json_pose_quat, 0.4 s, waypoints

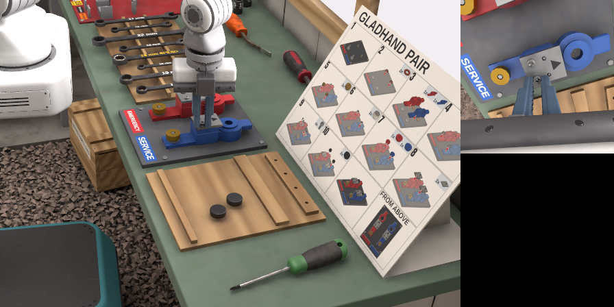R 409 -341 66, 0 0 -100, 100 -9 0, 10. Base. Camera 193 -1447 775, 20 80 -57, 98 -20 5
{"arm": {"position": [0.409, -0.341, 0.066], "rotation": [0.001, 0.738, 0.675, 0.000], "gripper": 0.010}, "base": [0.000, 0.000, 0.000]}

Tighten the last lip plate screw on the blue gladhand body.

{"arm": {"position": [0.404, -0.339, 0.067], "rotation": [0.001, 0.933, 0.361, 0.001], "gripper": 0.025}}
